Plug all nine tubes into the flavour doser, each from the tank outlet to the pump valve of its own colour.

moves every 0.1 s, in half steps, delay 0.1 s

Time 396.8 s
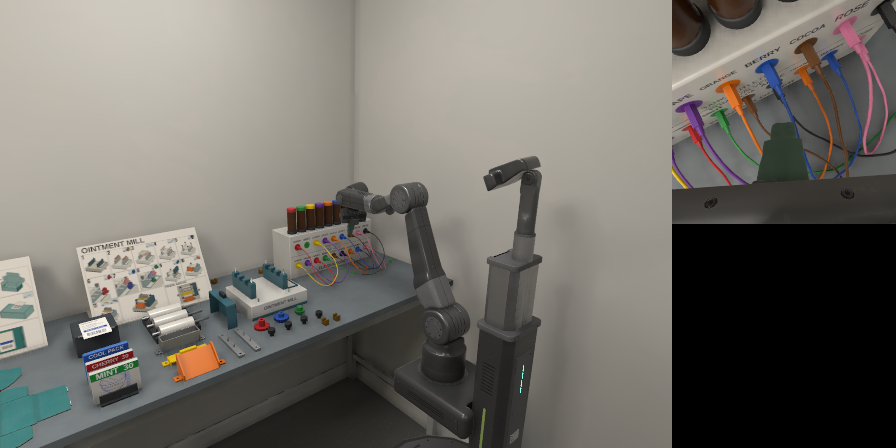C515 R519635705489589543597501523000e564571596

R594502545501532499500
R594502545501532499500
R594502545500532500500
R594502545500532500500
R591506545501532499500
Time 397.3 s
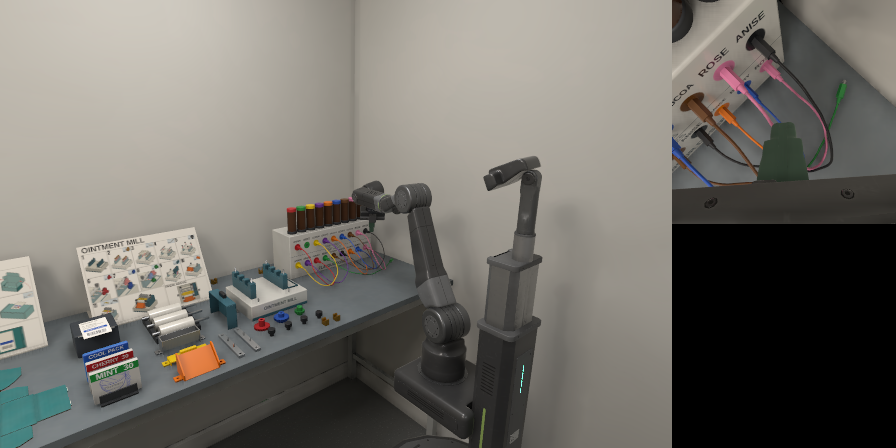C515 R546636719503589545600501492000e569573604

R588514542501532499500
R577536537501530499500
R556564524501530499500
R532584513501526499500
R511594503500514500500
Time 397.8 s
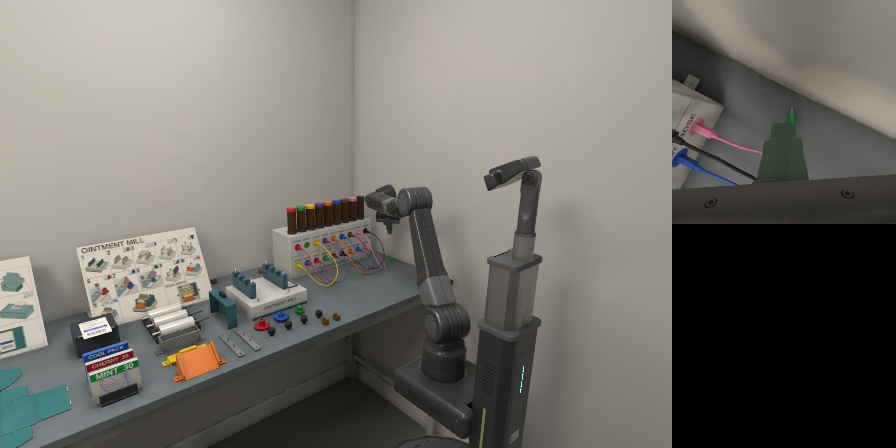C515 R568645730516589542593500463000e572579615

R503588497500506500500
R500578494
R499554496
R500524497
R500502497
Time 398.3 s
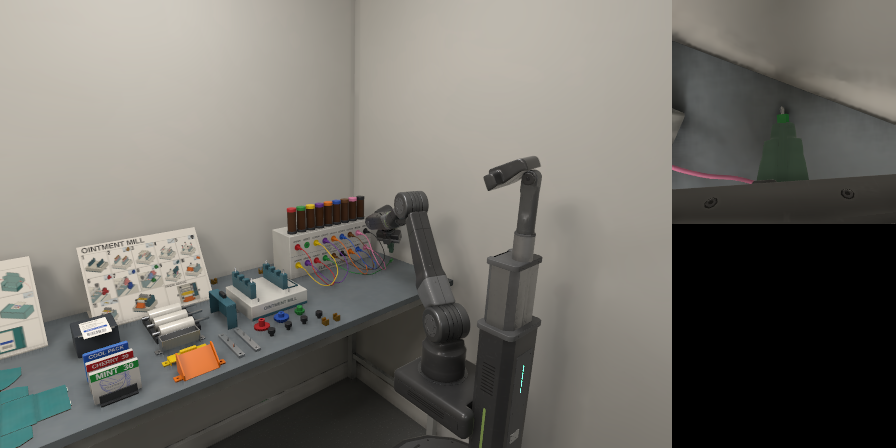C515 R569668730520589541590500456000e570583621

hold
hold
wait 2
R499496499
hold
hold
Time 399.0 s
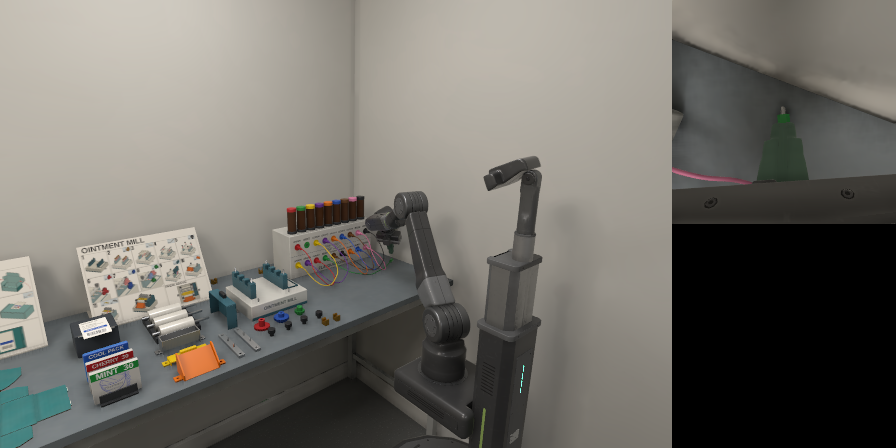C515 R569668730519589541590500456000e570583621

hold
R500498497500500500524
hold
hold
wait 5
R500512500
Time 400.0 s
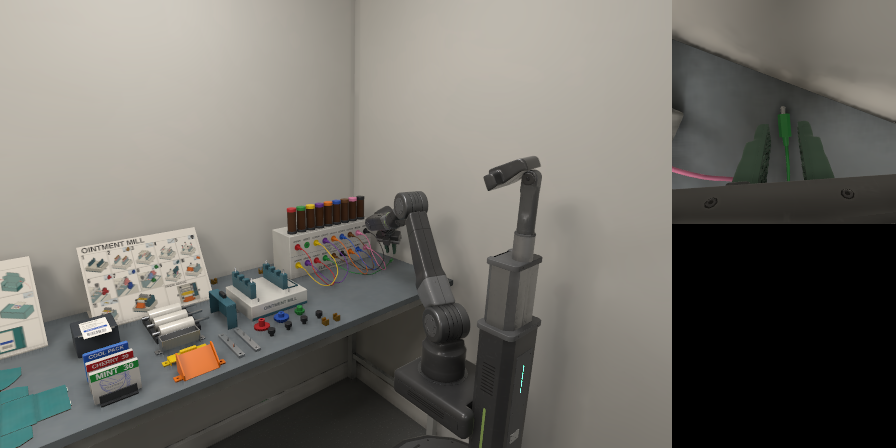C515 R569668730519589541590500456024e570583621

R500534503501498499500
R501546504
R503540503
R503528503
R501520501
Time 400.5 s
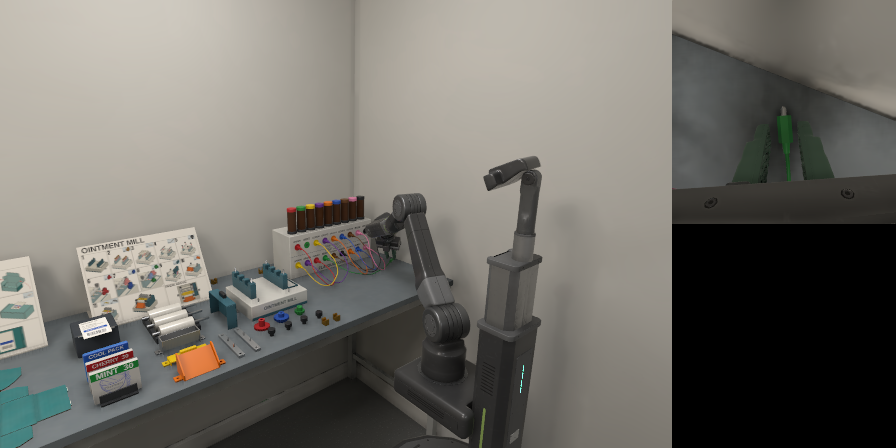C515 R569676731520589541590500457024e569586624

R501512499
hold
R500500497
R500500497500500500476
hold
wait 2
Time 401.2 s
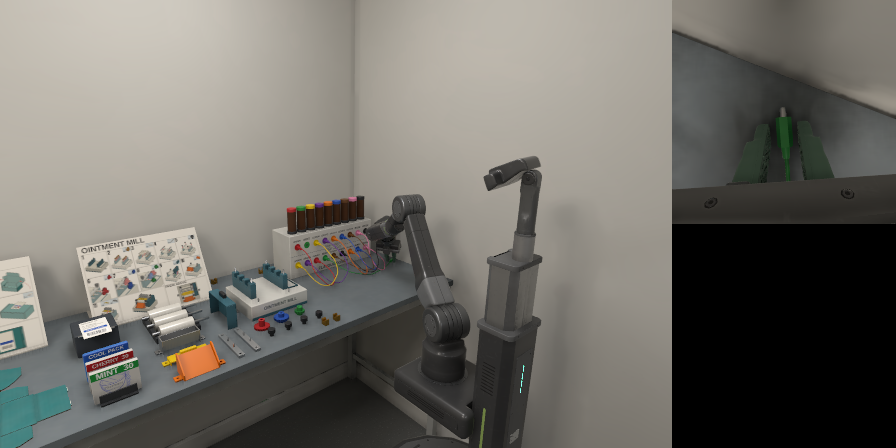C515 R569679732520589542590500457024e569587626

hold
hold
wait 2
R507464482500494500500
R513432462500488500500
R521432435500484500500
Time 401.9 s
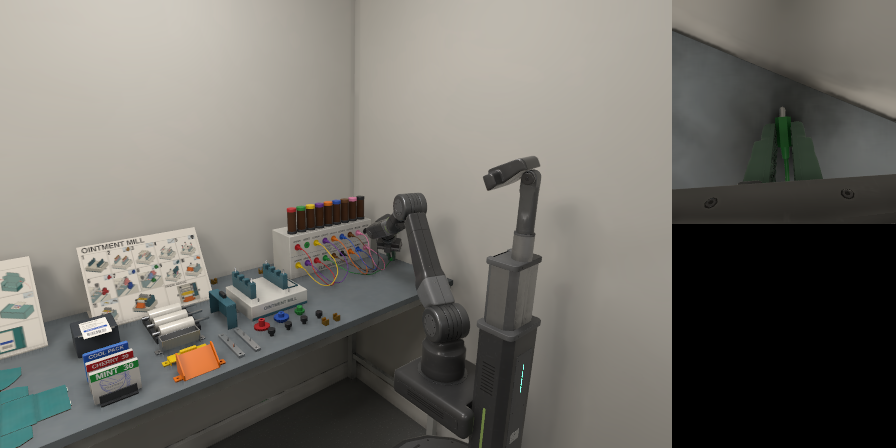C515 R570674729518589542592500460012e570585623

R524454416500482500500
R521468404500480500500
R516476398499480501500
R503478400497480500500
R487476401499480499500
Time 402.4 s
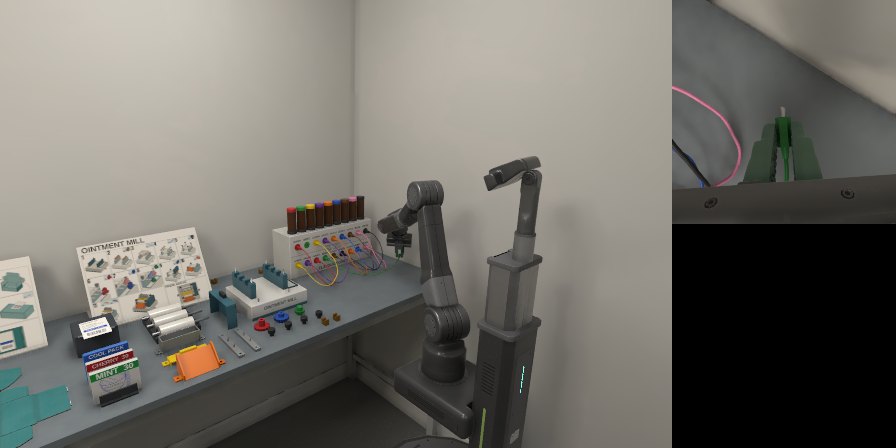C515 R576664705510589545597501478012e578570601

R468472406500480500500
R452470410500480500500
R440470418500480500500
R432470424499480501500
R426472430499480501500
